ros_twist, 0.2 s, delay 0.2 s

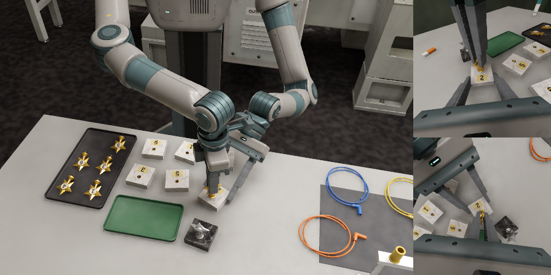R 711 114 916, 0 0 -100, 96 27 0, 10. L 684 132 869, 65 -44 -62, -56 -83 0, 65. Camera 1300 128 1696, -70 -4 -71, -5 100 0

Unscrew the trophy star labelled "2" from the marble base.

right_twist: {linear: {x: 0.000, y: -0.002, z: 0.000}, angular: {x: 0.00, y: 0.00, z: -0.52}}
right_gripper: {position: 0.000}
left_twist: {linear: {x: 0.000, y: 0.000, z: 0.000}, angular: {x: 0.00, y: 0.00, z: 0.00}}
left_gripper: {position: 0.055}
